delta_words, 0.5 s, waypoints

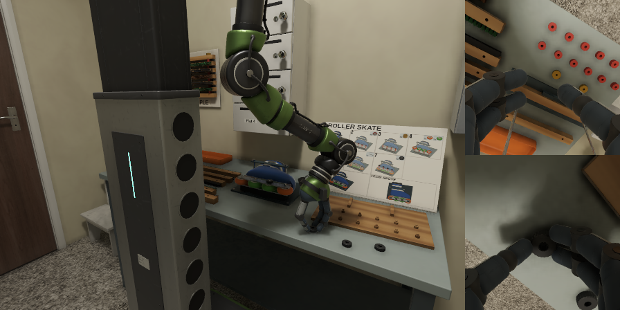R 228 404 671, 0 100 0, 95 0 32, 16, tips 0 -18 145, 12 15 147, -12 15 147. L -422 148 1176, 0 100 0, -98 0 20, 28, tips 0 23 146, 12 -22 146, -12 -22 146. Base. Camera 426, -1 26 97, 100 3 0

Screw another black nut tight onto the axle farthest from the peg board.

R right 8 up 69 away 57 tipaway 1 ccw 33 tipright 3 close 15t500507498i500495499m500495498 L right 0 open 1t500500500i500500500m500500500 B500500500
